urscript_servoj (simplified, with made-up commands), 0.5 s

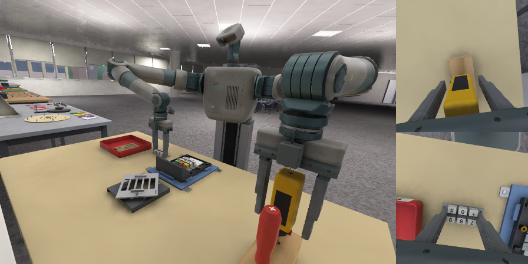R joints 102 45 -122 137 -101 68 -77, 419 -213 19, 0 0 -100, 20 98 0, 67. L joints 99 36 -103 59 100 -87 8, 761 364 131, 0 0 -100, 25 97 0, 77. Torso joints 643. Base. Camera 1103 351 376, -85 -44 -27, -47 88 5
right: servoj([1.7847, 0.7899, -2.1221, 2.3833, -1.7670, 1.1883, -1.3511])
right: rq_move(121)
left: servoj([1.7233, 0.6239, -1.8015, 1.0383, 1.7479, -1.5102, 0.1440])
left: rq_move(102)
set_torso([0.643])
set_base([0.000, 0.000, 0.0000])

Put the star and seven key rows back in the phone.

right: servoj([1.8670, 0.7429, -2.0473, 2.3930, -1.6260, 1.2270, -1.3333])
right: rq_move(141)
left: servoj([1.7229, 0.6242, -1.8014, 1.0376, 1.7480, -1.5100, 0.1430])
set_base([0.000, 0.000, 0.0001])
